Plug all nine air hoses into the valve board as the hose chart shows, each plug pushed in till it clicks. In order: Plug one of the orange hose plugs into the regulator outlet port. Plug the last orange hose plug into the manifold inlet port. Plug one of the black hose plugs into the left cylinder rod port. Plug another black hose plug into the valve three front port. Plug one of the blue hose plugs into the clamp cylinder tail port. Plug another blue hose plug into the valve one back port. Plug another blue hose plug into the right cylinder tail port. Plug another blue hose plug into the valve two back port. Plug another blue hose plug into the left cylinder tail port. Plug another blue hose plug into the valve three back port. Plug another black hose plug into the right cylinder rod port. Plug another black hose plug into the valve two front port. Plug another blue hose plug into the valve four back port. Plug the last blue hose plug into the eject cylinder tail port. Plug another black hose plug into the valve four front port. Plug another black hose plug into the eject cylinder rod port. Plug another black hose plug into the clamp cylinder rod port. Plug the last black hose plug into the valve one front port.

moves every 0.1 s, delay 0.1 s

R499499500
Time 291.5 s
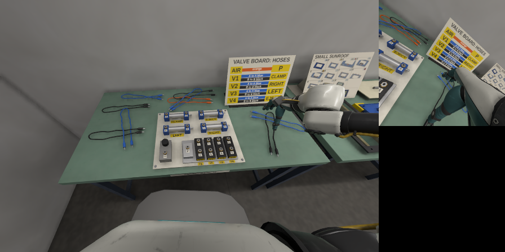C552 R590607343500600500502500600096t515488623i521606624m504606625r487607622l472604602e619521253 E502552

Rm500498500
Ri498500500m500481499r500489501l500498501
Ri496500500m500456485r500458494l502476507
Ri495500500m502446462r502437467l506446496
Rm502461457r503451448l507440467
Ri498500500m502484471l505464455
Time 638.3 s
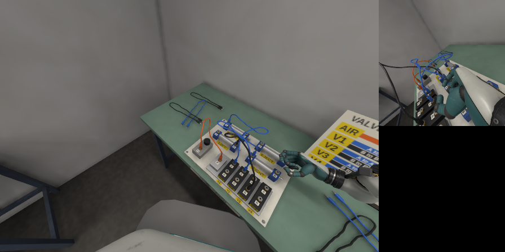C548 R593622305407538501501501600012t517528607i517566608m506544574r490540566l479539560e620579208 E512548

R505470500498496499500
R495482501500497501500
R489493502501499503500
R490499501
hold
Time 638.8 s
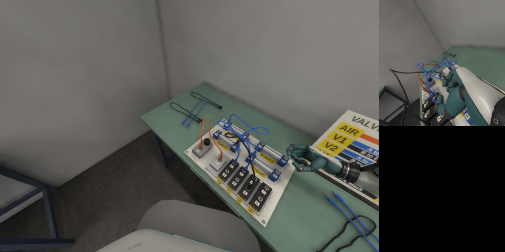C548 R593612305407537497497501600012t517528607i517566608m506544574r490540566l479539560e624567209 E512548

hold
hold
R499501500
R499508500e500509500
R499516500e501516501
R499524501e500524502
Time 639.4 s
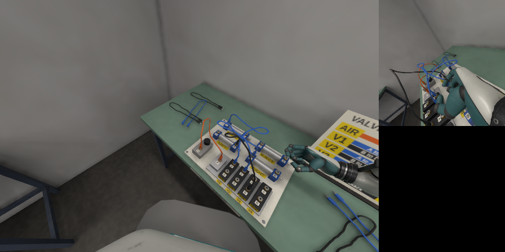C548 R592613305407537497497501600012t517528607i517566608m506544574r490540566l479539560e624568209 E512548

R499525501e500526502
R499522501e501520502
R499519500e502514503
R498516500e503510504
R498510500e504500506
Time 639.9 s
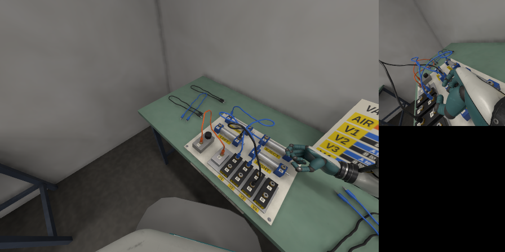C549 R592614303407537497498501600012t517528607i517566608m506544574r490540566l479539560e624566208 E512548

hold
R499498500
hold
hold
hold
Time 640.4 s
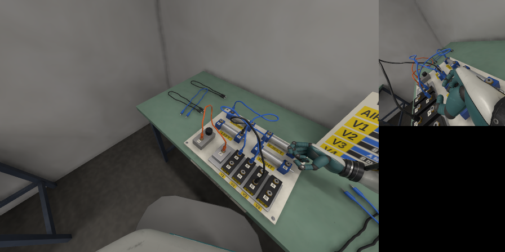C550 R592611301407537497497501600012t517528607i517566608m506544574r490540566l479539560e625559208 E512548

R500493501501498501500t499491502i499508500
R502486502502497503500t498484507i498518510
R503478504501495503500t498482513i498520516
R504471505500494501500t499485513
R505462507498493497500i500505505
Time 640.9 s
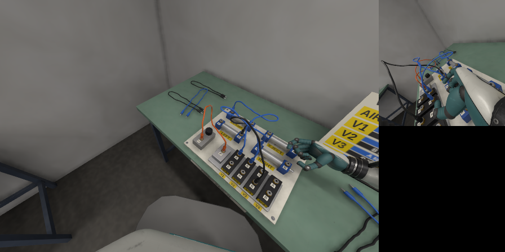C550 R593605302406534494493499600036t516513615i515584619m506544574r490540566l479539560e624563209 E512548

R507454508497493494500
R508449508495495491500
R509448508494499489500
R509448508495502487500
R510451507495505486500
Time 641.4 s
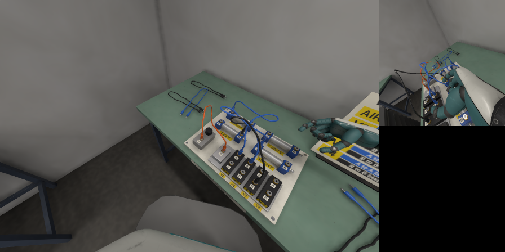C550 R597582306412545483484508598047t516505623i515589624m506544574r490540566l479539560e625560212 E512548

R511462507492508484500
R512475508490511481500
R511487508490512480500
R510494508491513481500
R508498506492512484500
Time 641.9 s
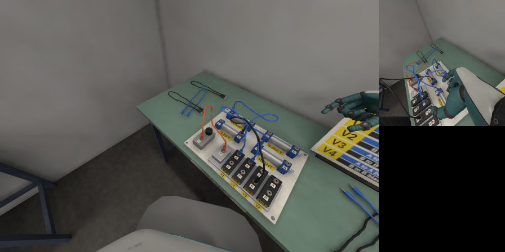C550 R605566310428569487506524597047t516504623i515589624m506544574r490540566l479539560e625565222 E512548

R506499504494510487500
R504499503495508490500
R502499502497506492500
R500499501
R499499500499501499500
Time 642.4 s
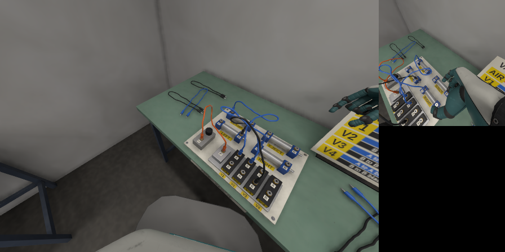C550 R610566312444582491529530591047t516504623i515589624m506544574r490540566l479539560e623572233 E512548

hold
hold
hold
B501503499
B502509496
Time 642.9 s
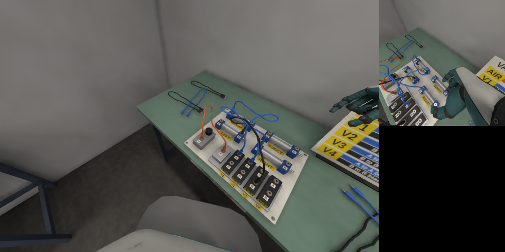C550 R610566313444583491530530590047t516504623i515589624m506544574r490540566l479539560e622572234 E512548

B503515493
B504521490
B506528487
B507534485
B508538483
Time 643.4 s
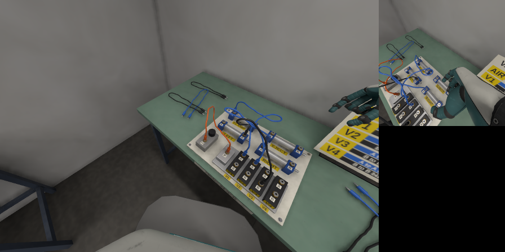C550 R609566313444583491530530590047t516504623i515589624m506544574r490540566l479539560e621573235 E512548

B509543480
B511549478
B512553476
B512556474
B514561472
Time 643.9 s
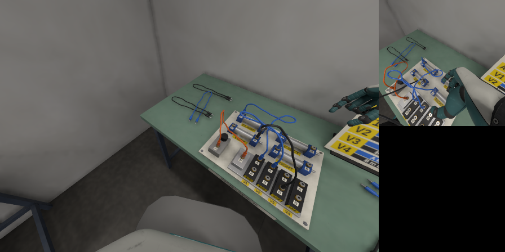C550 R609566313444583491530530590047t516504623i515589624m506544574r490540566l479539560e622572234 E512548

B515563471
B515565470
B515567469
B515569468
B516569468
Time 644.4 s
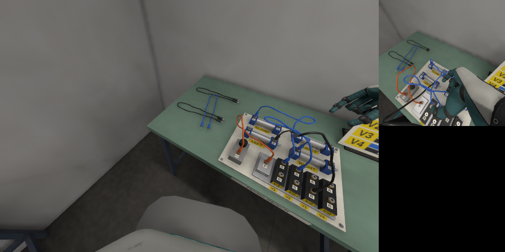C550 R610566313444583491530530590047t516504623i515589624m506544574r490540566l479539560e622572234 E512548

B516571468
B516571468
B516570468
B516568468
B515566470
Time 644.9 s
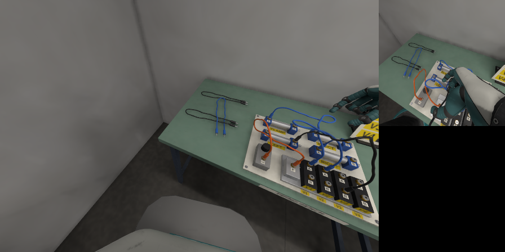C550 R610566313444583491530530590047t516504623i515589624m506544574r490540566l479539560e622572234 E512548

B514564471
B514561472
B513557474
B512554475
B511549477
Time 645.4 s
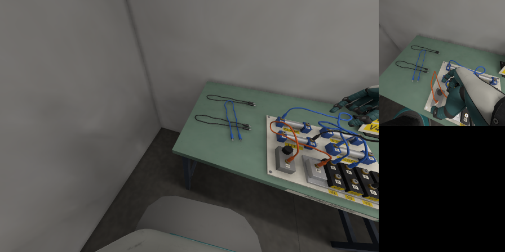C550 R610566313444583491530530590047t516504623i515589624m506544574r490540566l479539560e623572234 E512548

B510545479
B508538483
B507533485
B506528487
B504522490
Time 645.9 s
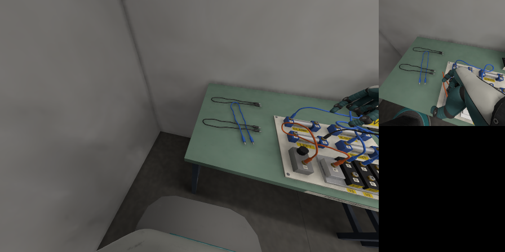C550 R611566312444583491530530590047t516504623i515589624m506544574r490540566l479539560e623572233 E512548

B503516493
B502511495
hold
hold
hold
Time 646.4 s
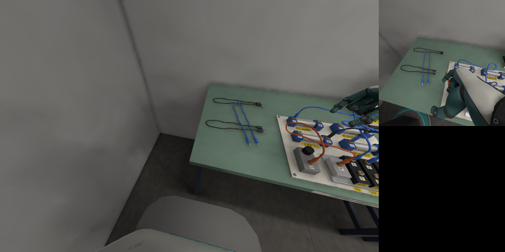C550 R611566312444583491530530590047t516504623i515589624m506544574r490540566l479539560e623572233 E512548

hold
hold
hold
hold
hold
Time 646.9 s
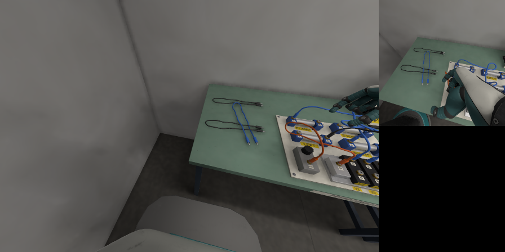C550 R610566313444583491530530590047t516504623i515589624m506544574r490540566l479539560e622572234 E512548

hold
R497498504502501496500
R494497510505501491500
R491496516508502487500
R489497520510503484500
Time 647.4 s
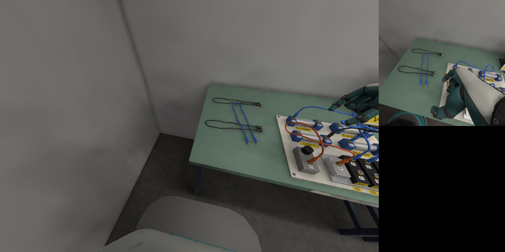C550 R609566315449586495533525591047t516504623i515589624m506544574r490540566l479539560e621574237 E512548

R488497523513505483500
R487497525515506482500
R487500523515507484500
R487504522515509486500
R488512518511511490500
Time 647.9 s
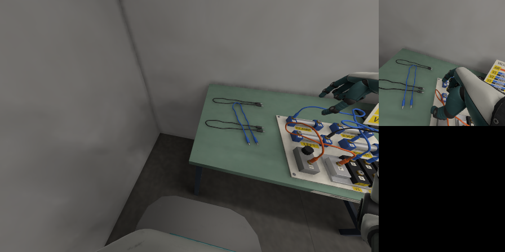C550 R605566328477595520544492589047t516504623i515589624m506544574r490540566l479539560e608590253 E512548

R488521514506512493500
R489530512501513497500
R489537510496514499500
R489542509491517501500
R487546507486520502500
